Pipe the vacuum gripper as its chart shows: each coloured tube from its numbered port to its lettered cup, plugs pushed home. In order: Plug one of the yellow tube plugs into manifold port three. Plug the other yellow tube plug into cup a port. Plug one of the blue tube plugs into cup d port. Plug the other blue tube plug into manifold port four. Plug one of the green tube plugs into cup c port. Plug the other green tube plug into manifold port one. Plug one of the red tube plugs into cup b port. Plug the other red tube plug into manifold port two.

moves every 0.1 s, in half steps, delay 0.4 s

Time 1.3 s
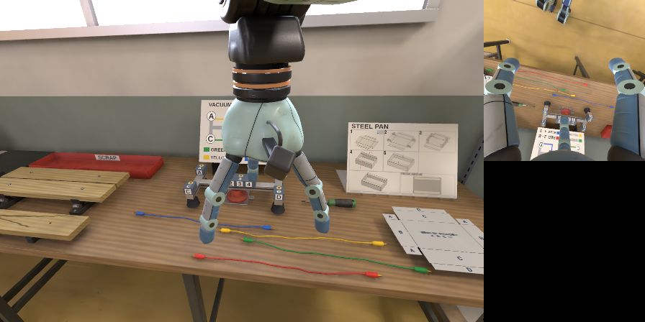C528 R505548311500600500409500541142t500418647i571541647m429541647e534493228

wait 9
Rt500501500i499500500m501500500
R500498500t500512500i490494500m510494500
R500494500
Rt500510499i491495499m509495499
Rt500507499i491495499m509495499
Rt500506500i490495500m510495500
Rt500505500i490494500m510494500
Rt500506500i489494500m511494500
Rt500507500i490494500m510494500
Rt500508500i490494500m510494500
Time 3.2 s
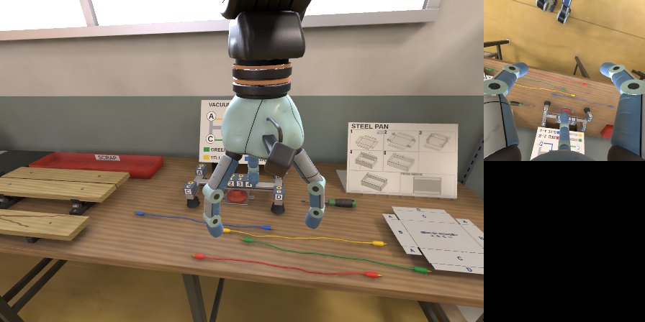C528 R505547311500600500409500541115t500433646i556533646m444533646e534493228

Rt500508500i490494500m510494500
Rt500509500i490494500m510494500
Rt500509500i490494500m510494500
R500496500t500511500i490494500m510494500
R500486500t500512500i490494500m510494500e500486500
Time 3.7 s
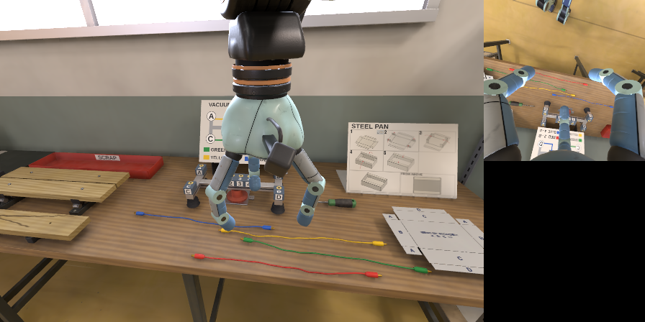C528 R505547311500600500409500541085t500444647i541524647m459524647e534493228

R500470500t500512500i489494500m511494500e499468498
R501454502t500512500i491495500m509495500e497454499
R501446504500500500500t500512500i495497500m505497500e497452499
R501448502t500512500i497498500m503498500e497452499
R500454500t500503499i494496498m506496498e497452499
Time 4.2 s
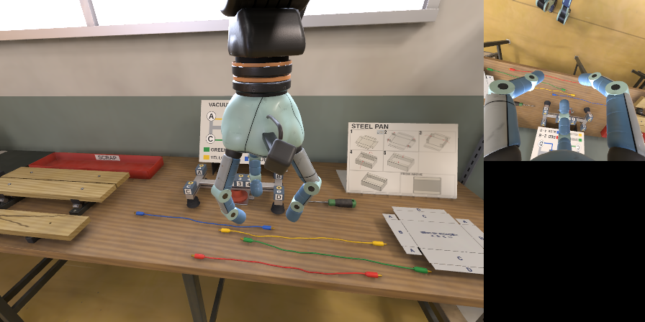C528 R505545310500600501409500541052t500460647i526515647m474515647e534490228

R500460500500500500500t500511495i483490491m517490491e497452497
R501466502t500502499i498499499m502499499e497452497
R502480499t500509498i493496497m507496497e497456497
Rt500495503i509506505m491506505
R499504498498500501500t500497502
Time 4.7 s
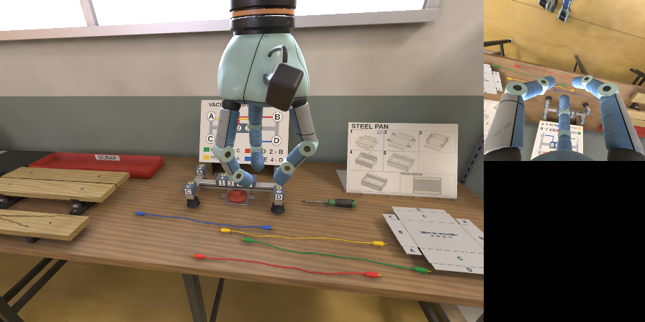C528 R505531311500600501409499541027t500475646i517510646m483510646e533477228

Rt500497502
R496494495i504502501m496502501
hold
hold
R501500502 B502503501
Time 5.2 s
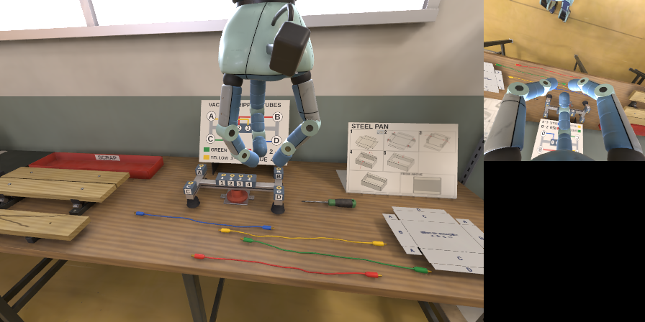C528 R506528311500600500409500541025t500477646i517510646m483510646e532471228

B504507504
B506511506
B508514508
B511518510
B513522512
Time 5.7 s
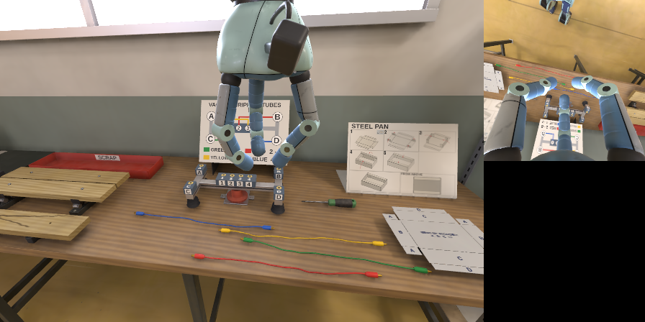C528 R505528311500600500409499541028t500478646i519511647m481511647e531471229

B514526513
B516529515
B518531517
B519533518
B519535519
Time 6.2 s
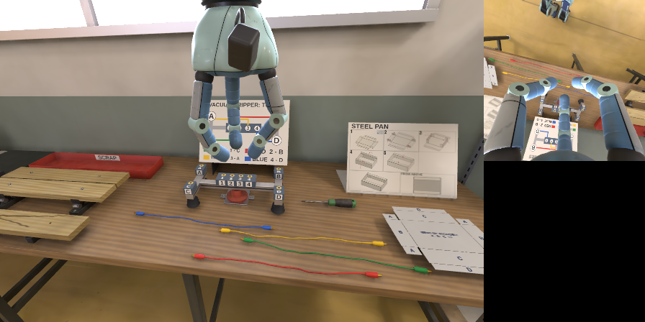C528 R496528319500600500407499537028t500478646i519511647m481511647e524471239

B520538520
B521538521
B522538521
B522539521
B521539521
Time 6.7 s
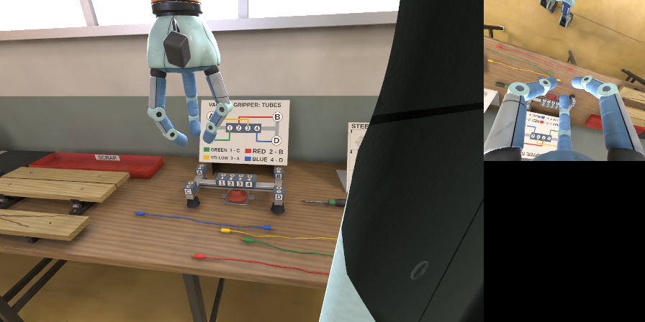C528 R477528333500600500405500531028t500478646i519511647m481511647e510471255

B520538520
B521537520
B520535519
B519533518
B517530516
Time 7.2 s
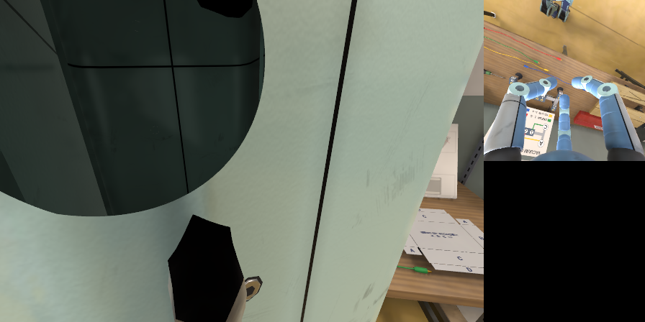C528 R454528348500600500403500523028t500478646i519511647m481511647e494471273

B516529516
B514525514
B512522512
B510518509
B508514508
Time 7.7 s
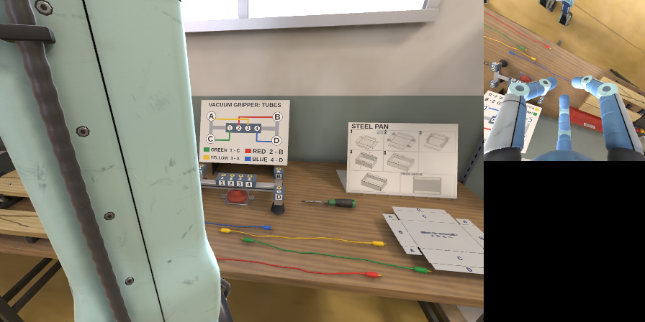C528 R433528359500600500401500517028t500478646i519511647m481511647e479471286

B506510506
B504507504
hold
hold
hold
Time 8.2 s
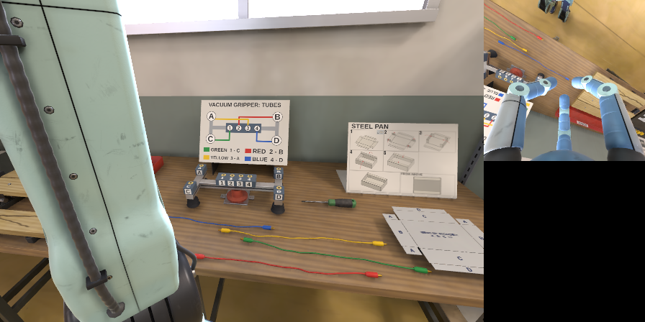C528 R421528364500600500401500513028t500478646i519511647m481511647e470471293

hold
hold
R501504502500502500500
R512516504496508501500
R524530509492516502500
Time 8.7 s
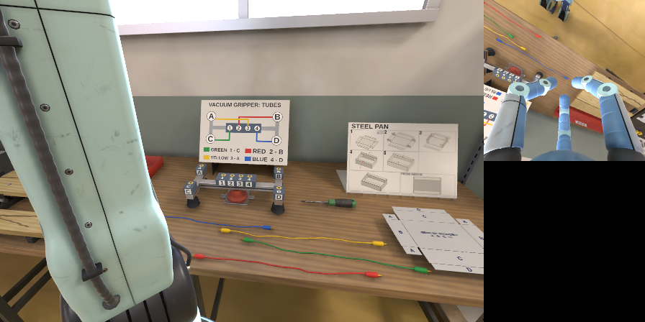C528 R420528364500600500401500512028t500478646i519511647m481511647e470471293

R532540513489526504500
R532544515486530502500
R532544515486532502500
R532542515486532502500
R532542513485534505500
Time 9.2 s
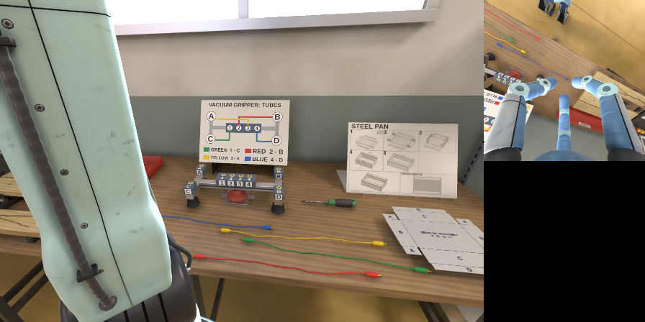C528 R423532366498600496402499521028t500478646i519511647m481511647e469471294

R532544513487534504500
R532542513486534502500
R532544513486534502500
R532542513486534502500
R532542513486534502500
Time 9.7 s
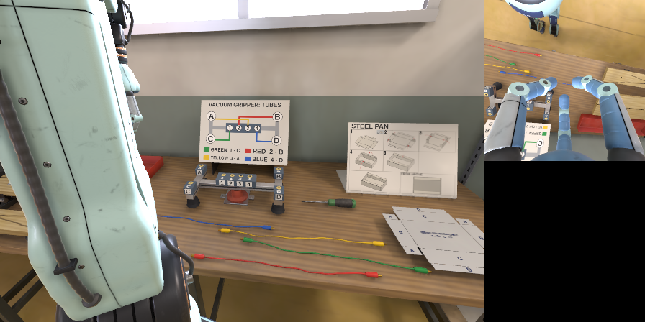C528 R432544369491598484413500550028t500478646i519511647m481511647e466472299

R532540513488534502500
R529540512488532502500
R529540512486532502500
R530540513486534502500
R529540512488534502500
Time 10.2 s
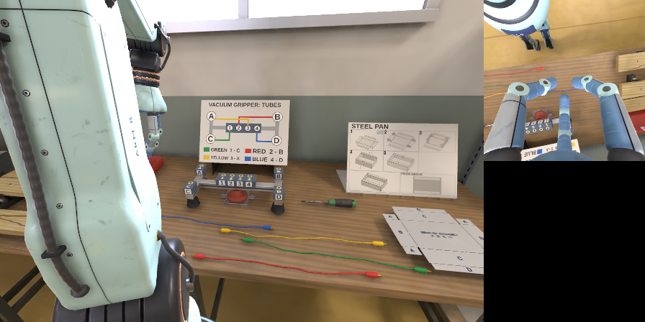C528 R440556373482595475433506574028t500478646i519511647m481511647e466473307

R530540509488534502500
R528540510486534502500
R529538512485532501500
R529540512485534501500
R527538512488532502500
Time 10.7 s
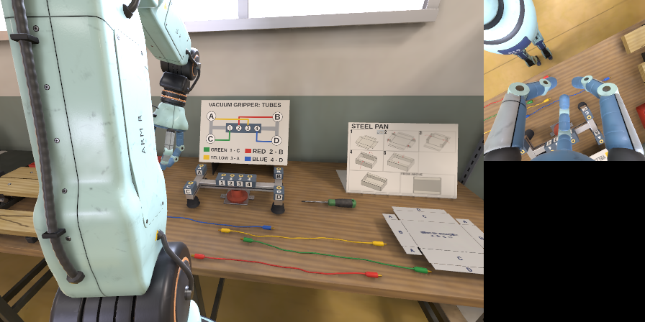C528 R448566376471591471459516590028t500478646i519511647m481511647e467475315

R527540512488534502500
R527538510488534502500
R528540510486534502500
R528538510486532502500
R528538510485534501500
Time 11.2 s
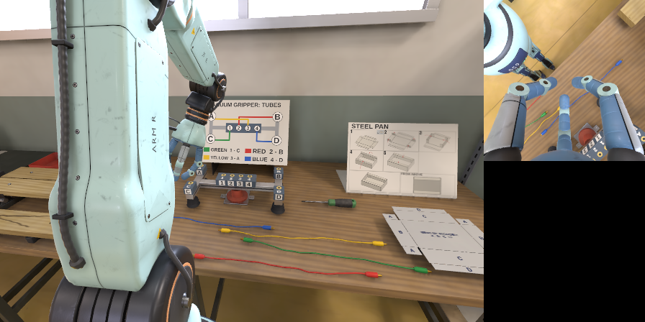C528 R455577379459586470487527595028t500478646i519511647m481511647e471478325

R527538510485534501500
R527538510486532502500
R527538510486532502500
R527538510486534502500
R526538508486534502500
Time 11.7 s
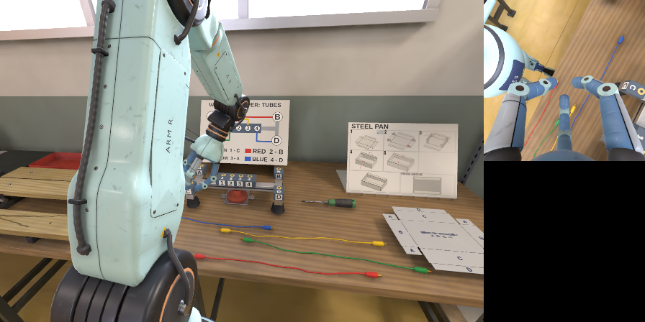C528 R462587382449581473517540590028t500478646i519511647m481511647e477483334

R526536508486532502500
R526538508485532501500
R527538510485534501500
R524536509486532502500
R524538509486534502500
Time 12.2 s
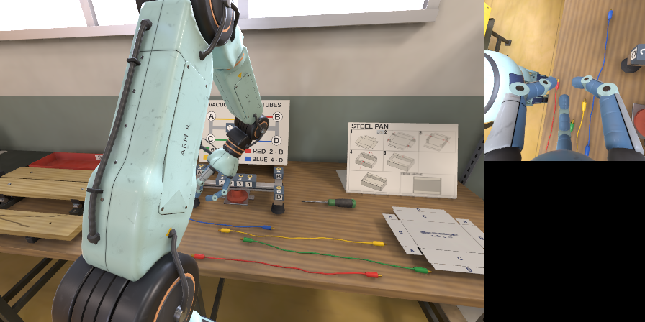C528 R469598385439576480541553574028t500478646i519511647m481511647e485489341

R524536509486532502500
R524538509484532503500
R524538509484532503500
R524538509484534503500
R524536509486534502500
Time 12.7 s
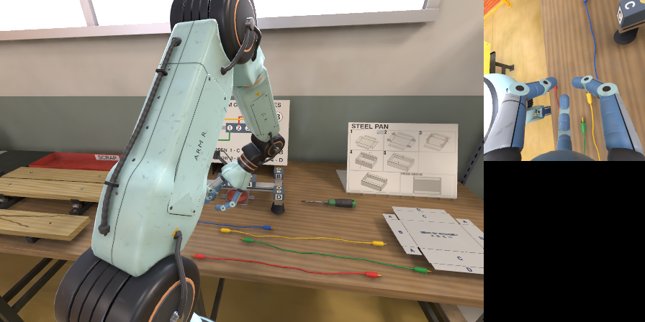C528 R476608388432573489560563550028t500478646i519511647m481511647e493496347

R524536509486532502500
R521536508485532505500
R521538508485532505500
R521540508484532503500
R517538507486526502500
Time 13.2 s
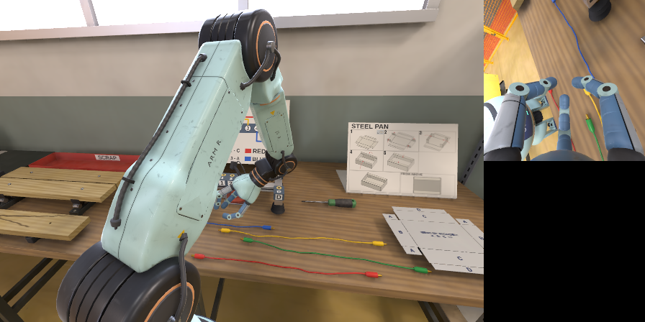C528 R482618391428569500568570520028t500478646i519511647m481511647e501503351

R512532504491520503500
R505520503
hold
hold
hold
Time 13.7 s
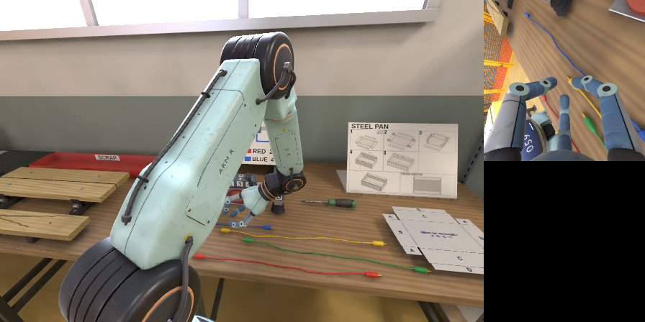C528 R488628393426567511566574492028t500478646i519511647m481511647e508511354

R491520492
R482540485
R481540487
R484528497
R488520502
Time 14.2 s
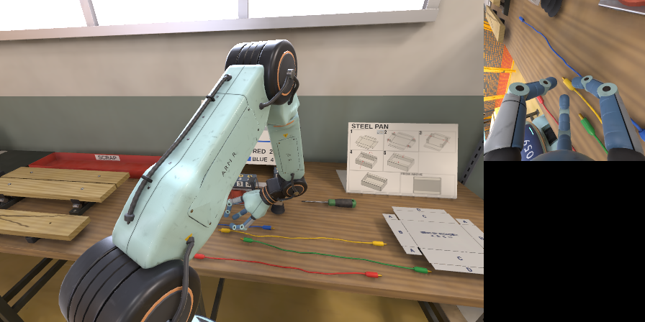C528 R488630393427567512566574490028t500478646i519511647m481511647e508512354

R490516501
R494510500
hold
Ri501504501
Rm499504501
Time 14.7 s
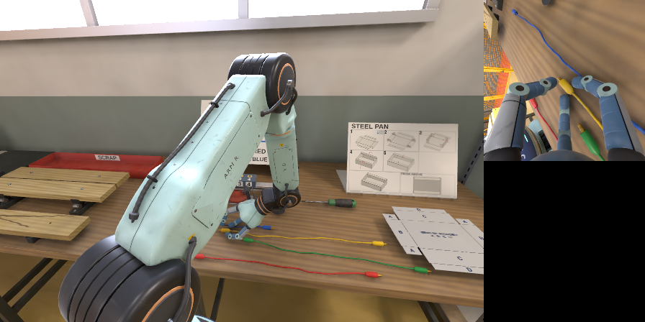C528 R484638392427567512566574490027t500478646i519510646m481510646e509516358

R496504501498500501500i501505501
Ri501506502m499505502
hold
Ri501507502m499506502
hold
Ri501508502
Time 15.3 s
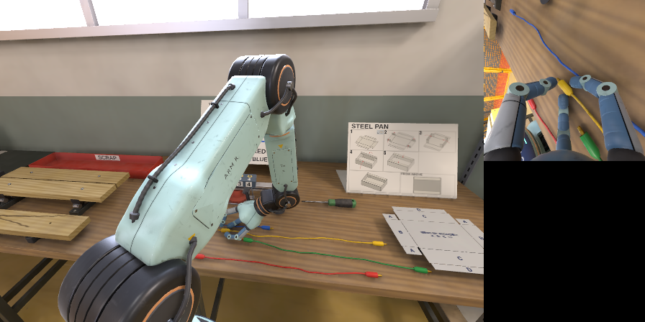C528 R484639392427567512566574489026t500478646i518508645m481509646e509516358

R496504499500498500500i502508502m498506501
R496500499500496500500m498507501
R496498499i502508502
R496498499498496501500t500505500i497502501m503501501
R497502499i496498500m503498500
R499508498t500505500i496497500m503496500
R502510499t500504500i495497500m504496500
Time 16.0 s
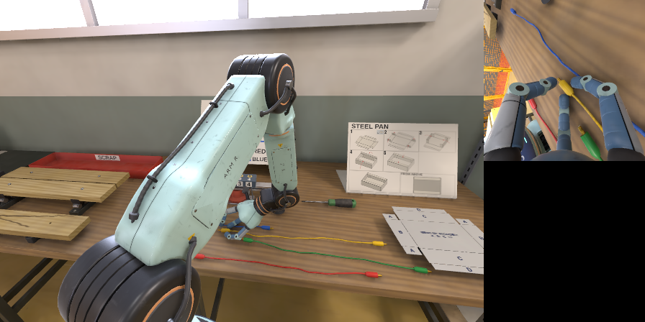C528 R483638391427567511567574491028t500478646i519511646m482511646e508516358

R502508499t500501500i499500500m500499500
R500506500t500504499i494499498m505498498
Rt500506497i491498496m508497496
hold
hold
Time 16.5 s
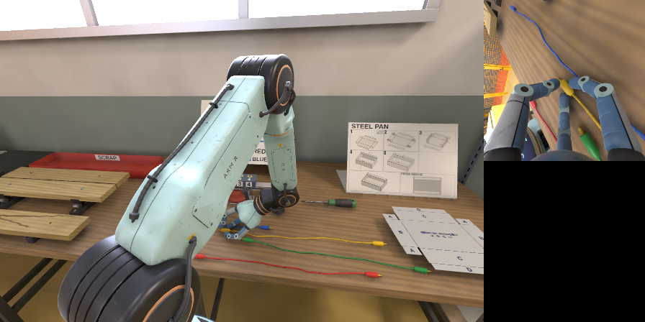C528 R483639391427567510567574491017t500484646i515506647m485507646e508517358

hold
Rt500501500
hold
hold
R499496498
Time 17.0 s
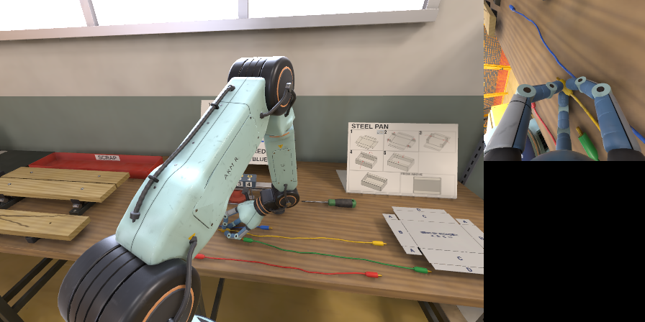C528 R483639391427567510567574491010t500490644i513504645m487505645e509517358

R499492498
R500486500
R501482502
R500478500
R500474500
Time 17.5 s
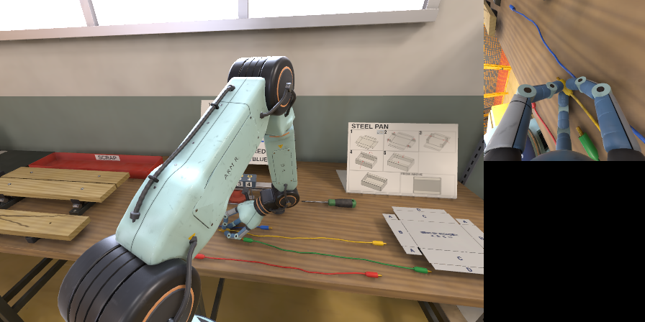C528 R483639391427567510567574491009t500490644i513504645m487505645e508517358

R500470500
R500470500
R500482500
R500492500
hold
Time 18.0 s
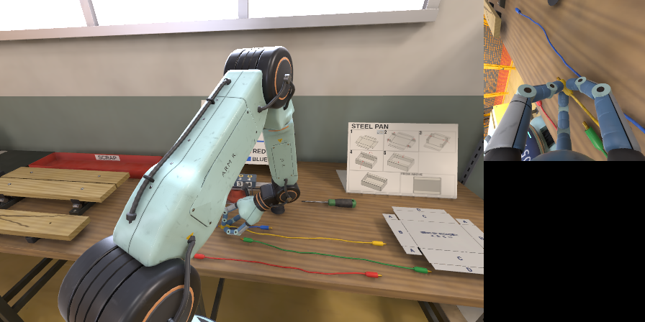C528 R483633391427567510567574491009t500490644i513504645m487505645e506511355

hold
hold
R501486510503496491500t500502499i492499497m507498497
R502470520506492481500i492498497m508498497
R502464525510488473500
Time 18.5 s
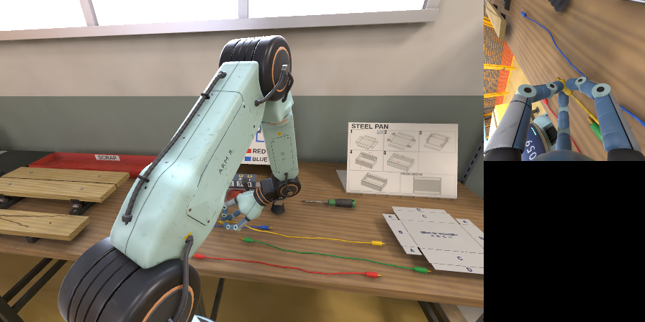C528 R483630391427567510567574491009t500490644i513504645m487505645e506510354

R502472527509486470500m508497497
R504474530508486468500
R504474530510486467500
R504474530511486469500
R504476530511486469500m508498496
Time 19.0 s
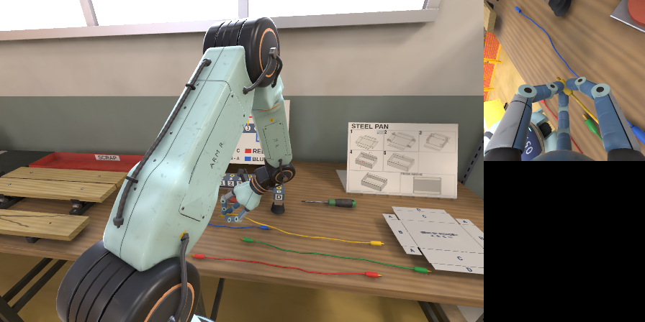C528 R484624396439579509579561501008t500491644i512504645m487505645e498501351

R504478532510486467500t500501500
R504478532509486470500
R502478533509486470500
R502478533510486467500i492499496
R502480533510486467500m508498496
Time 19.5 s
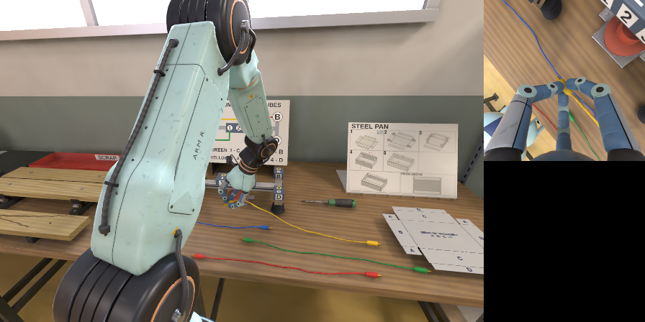C528 R486617404464593510592534517008t500491644i512504645m487505645e487493346

R504482532511488469500
R504482532511486469500i492499497
R504482532511486469500
R502480533510486467500
R502482533510486467500
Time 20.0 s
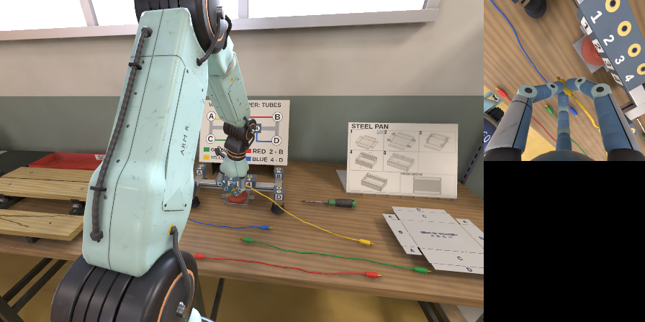C528 R487612414490598516595505531008t500491644i512504645m487505645e478489343

R503484535511486469500
R503484535511486469500
R504484532511486469500
R504486532508486468500
R504488532508486468500
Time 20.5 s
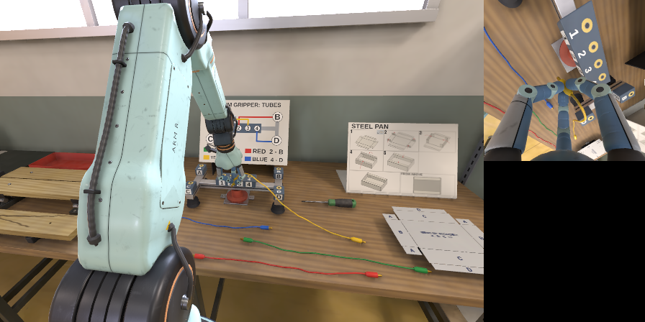C528 R489607423516595526587474541008t500491644i512504645m487505645e472488343

R505488534511486469500m509499496
R506490536511486469500
R504492537511486469500
R502500533510488473500i491499496
R503506528508492480500
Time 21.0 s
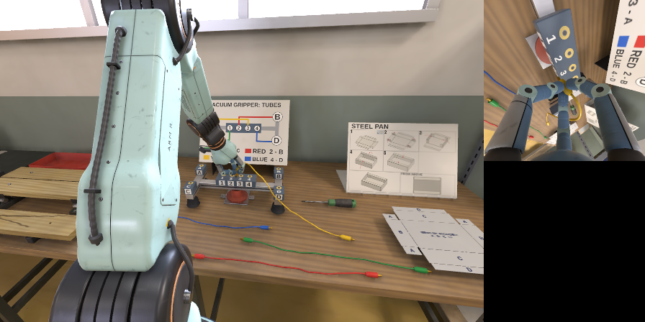C528 R491603432538585538570447548008t500491644i512504645m487505645e467490345

R504506518504496488500
hold
hold
hold
hold
